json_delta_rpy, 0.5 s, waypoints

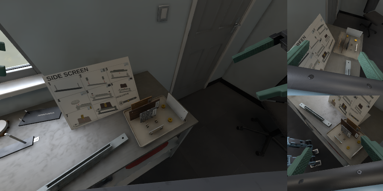R 369 -266 415, 20 70 -68, 98 -15 13, 110. L 429 300 446, 52 -69 -50, -82 -56 -9, 110. Base. Head -4 47. Camera 181 -6 558, 69 -5 -73, -7 -100 0

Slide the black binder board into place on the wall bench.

{"right": {"position": {"x": 61.3, "y": 28.5, "z": -62.6}, "rotation": {"roll": -3.2, "pitch": 2.4, "yaw": 10.4}, "grip": 0.71}, "left": {"position": {"x": 15.6, "y": 18.4, "z": -3.7}, "rotation": {"roll": 1.4, "pitch": 12.2, "yaw": 21.2}}, "base": {"forward": -0.4, "left": 0.0, "turn_left": 0.0}}
